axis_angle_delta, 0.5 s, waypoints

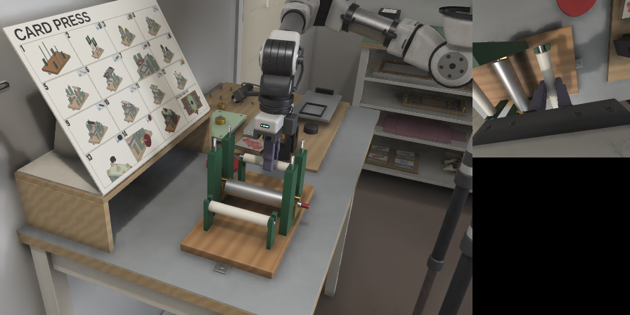R 572 305 92, 0 0 -100, -3 -100 0, 19. Base. Camera 357 1095 550, 30 -82 -48, -93 -37 4

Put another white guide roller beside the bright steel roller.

position: 0.0 0.0 -2.0; gripper: 0.8
base: 0.0 0.0 0.0
